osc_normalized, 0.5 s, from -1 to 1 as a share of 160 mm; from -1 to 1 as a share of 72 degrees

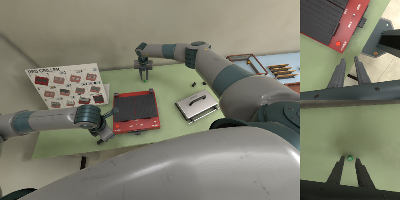R 714 -173 46, 0 0 -100, -38 -93 0, 33. L 322 134 146, 0 0 -100, -91 -42 0, 27. Base. Camera 119 -20 780, 46 -16 -87, -32 -95 0

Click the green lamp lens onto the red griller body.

[-0.002, 0.002, -0.154, 0.000, 0.000, 0.000, 0.48, 0.000, 0.000, 0.000, 0.000, 0.000, 0.000, 0.58, 0.000, 0.000, 0.000]
